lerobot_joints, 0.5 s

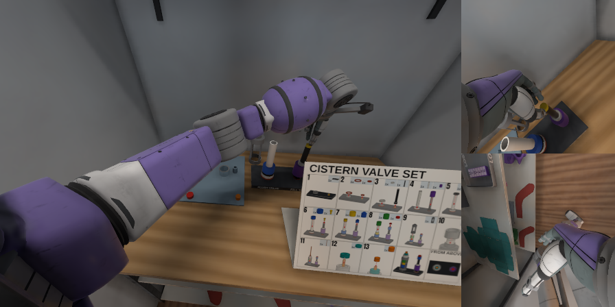R joints -22 30 -9 104 -101 43 -116, 140 -107 677, 11 99 -12, 17 -14 -97, 96, tips 15 -12 123, 21 106 124, 4 106 125, -13 107 122. L joints 107 11 -64 56 39 -83 54, 708 81 1040, 0 0 -100, -96 -28 0, 18, tips 15 -31 124, 24 -64 125, 6 -63 125, -10 -40 66. Torso joints 439. Base. Head 35 37. Camera 154 50 1337, 65 45 -61, 57 -82 0
{"right_j1.pos": -22.0, "right_j2.pos": 29.6, "right_j3.pos": -8.8, "right_j4.pos": 104.5, "right_j5.pos": -100.7, "right_j6.pos": 42.7, "right_j7.pos": -116.3, "right_grip.pos": 100, "right_thumb_x.pos": 15.0, "right_thumb_y.pos": -12.0, "right_thumb_z.pos": 123.1, "right_index_x.pos": 21.1, "right_index_y.pos": 105.7, "right_index_z.pos": 124.2, "right_middle_x.pos": 4.0, "right_middle_y.pos": 106.4, "right_middle_z.pos": 125.3, "right_ring_x.pos": -12.5, "right_ring_y.pos": 106.7, "right_ring_z.pos": 121.6, "left_j1.pos": 106.6, "left_j2.pos": 11.0, "left_j3.pos": -64.0, "left_j4.pos": 55.8, "left_j5.pos": 38.8, "left_j6.pos": -83.5, "left_j7.pos": 54.3, "left_grip.pos": 19, "left_thumb_x.pos": 15.0, "left_thumb_y.pos": -30.6, "left_thumb_z.pos": 124.2, "left_index_x.pos": 23.7, "left_index_y.pos": -63.5, "left_index_z.pos": 125.4, "left_middle_x.pos": 5.9, "left_middle_y.pos": -63.4, "left_middle_z.pos": 125.3, "left_ring_x.pos": -9.8, "left_ring_y.pos": -39.9, "left_ring_z.pos": 66.3, "t1.pos": 439.5, "forward.pos": 0.0, "left.pos": 0.0, "turn_left.pos": 0.0, "pan.pos": 34.9, "tilt.pos": 37.4}

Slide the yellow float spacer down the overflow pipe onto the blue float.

{"right_j1.pos": -22.0, "right_j2.pos": 29.6, "right_j3.pos": -8.8, "right_j4.pos": 104.4, "right_j5.pos": -100.7, "right_j6.pos": 42.8, "right_j7.pos": -116.3, "right_grip.pos": 100, "right_thumb_x.pos": 14.9, "right_thumb_y.pos": -12.0, "right_thumb_z.pos": 123.1, "right_index_x.pos": 21.1, "right_index_y.pos": 105.6, "right_index_z.pos": 124.3, "right_middle_x.pos": 3.9, "right_middle_y.pos": 106.3, "right_middle_z.pos": 125.3, "right_ring_x.pos": -12.6, "right_ring_y.pos": 106.7, "right_ring_z.pos": 121.6, "left_j1.pos": 107.1, "left_j2.pos": 15.7, "left_j3.pos": -61.6, "left_j4.pos": 63.2, "left_j5.pos": 38.3, "left_j6.pos": -90.3, "left_j7.pos": 60.5, "left_grip.pos": 19, "left_thumb_x.pos": 14.9, "left_thumb_y.pos": -30.4, "left_thumb_z.pos": 124.3, "left_index_x.pos": 23.6, "left_index_y.pos": -63.1, "left_index_z.pos": 125.2, "left_middle_x.pos": 5.8, "left_middle_y.pos": -63.4, "left_middle_z.pos": 125.3, "left_ring_x.pos": -9.8, "left_ring_y.pos": -39.9, "left_ring_z.pos": 66.4, "t1.pos": 439.5, "forward.pos": 0.1, "left.pos": -0.1, "turn_left.pos": 0.0, "pan.pos": 34.9, "tilt.pos": 37.4}
